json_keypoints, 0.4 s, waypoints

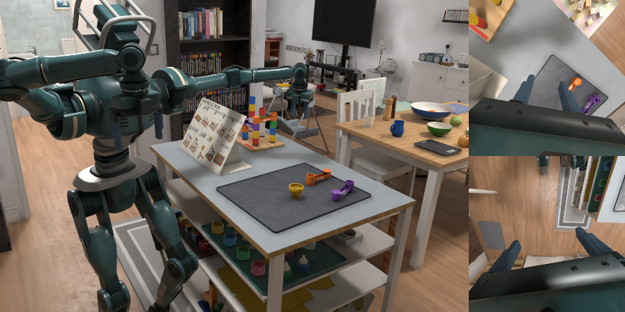R 445 -188 430, 0 0 -100, 0 100 0, 110. L 276 766 269, -5 18 -98, 98 19 -2, 49. Base. Camera 1294 -715 779, -64 67 -38, 72 70 1
{"right": {"points": [445.2, -188.8, 549.8, 444.8, -253.5, 429.6, 444.9, -123.5, 430.0]}, "left": {"points": [282.1, 745.0, 387.0, 309.5, 772.6, 268.4, 242.0, 759.5, 269.6]}, "base": [0.0, 0.0, 0.000]}

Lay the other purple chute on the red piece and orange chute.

{"right": {"points": [442.5, -187.1, 551.7, 442.5, -252.1, 431.7, 442.6, -122.1, 431.7]}, "left": {"points": [280.3, 746.0, 386.7, 308.1, 773.5, 268.2, 240.6, 760.3, 269.2]}, "base": [51.0, -9.3, -0.031]}
